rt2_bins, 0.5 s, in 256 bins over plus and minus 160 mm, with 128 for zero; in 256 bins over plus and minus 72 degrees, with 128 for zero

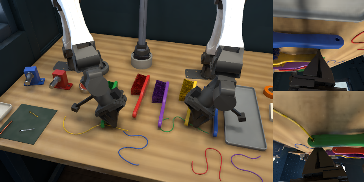R 404 -58 864, 15 57 -81, -99 3 -16, 0. L 374 223 864, 4 -50 -86, 97 -20 16, 0. Camera 930 80 1474, -76 -9 -65, -11 99 0

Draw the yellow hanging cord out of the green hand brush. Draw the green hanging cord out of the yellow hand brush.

0 128 128 128 128 128 128 255 128 133 156 127 121 128 255
